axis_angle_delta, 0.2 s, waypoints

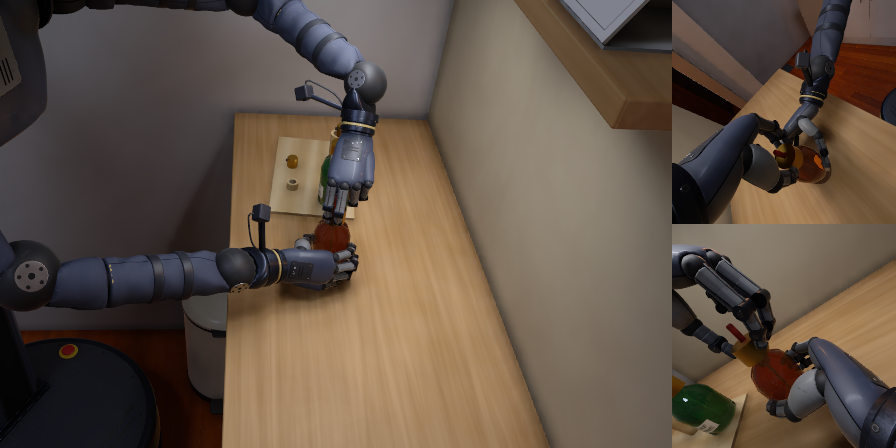R 592 244 60, -1 94 -34, 100 1 0, 59, tips 15 10 124, 21 82 125, 4 84 125, -12 84 121, -28 80 110. L 591 242 148, 0 0 -100, -24 97 0, 35, tips 16 -21 124, 24 -72 126, 6 -71 126, -10 -43 56, -22 -42 51. Base. Camera 843 -598 865, -21 73 -65, 92 37 11

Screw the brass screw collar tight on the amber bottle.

right position: 0.0 0.0 0.0; rotation: -0.07 0.40 -0.91 0.4; gripper: 4.4; thumb: 0.2 3.8 -0.8; index: -0.2 -2.1 -0.3; middle: 0.1 -1.3 -0.2; ring: 0.0 -0.6 -0.1; little: 0.0 0.0 0.0
left position: 0.0 0.0 0.0; rotation: 0.02 0.00 1.00 25.7; gripper: 4.8; thumb: -0.1 0.6 0.0; index: 0.0 -0.6 0.0; middle: 0.0 -0.7 0.0; ring: 0.0 0.2 0.5; little: 0.0 0.2 0.5
base: 0.0 0.0 0.1
